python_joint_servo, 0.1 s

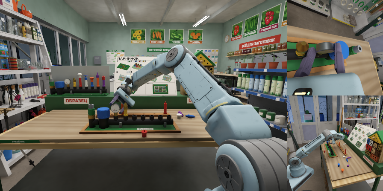R joints 39 55 36 70 -14 122 -33, 593 -63 129, -31 87 -39, 50 50 70, 46. Torso joints 449. Base. Camera 42 324 288, 67 -72 -18, -73 -69 0
arm.servo_j([0.678, 0.953, 0.629, 1.218, -0.238, 2.121, -0.577])
arm.gripper.move(0.046)
torso.move(0.449)
base.move(0.000, 0.000, 0.000)

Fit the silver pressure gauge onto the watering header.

arm.servo_j([0.681, 0.963, 0.639, 1.169, -0.277, 2.176, -0.585])
arm.gripper.move(0.054)
